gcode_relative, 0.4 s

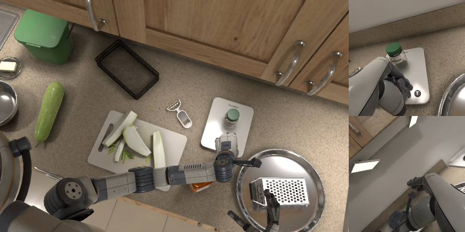R 498 -49 317, -1 99 -14, 99 3 13, 96, tips 15 -12 123, 21 106 124, 4 106 125, -13 107 122, -28 104 102. L 627 147 67, 36 -8 -93, -42 -91 -8, 0, tips 21 -44 80, 17 -48 124, 6 -44 74, -10 -40 66, -22 -39 60. Camera 231 -29 1281, 19 30 -93, 89 -46 4

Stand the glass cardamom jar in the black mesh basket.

T2 G91 G1 X-8.5 Y48.7 Z46.0 A-5.9 B-9.9 C10.7 S0.0
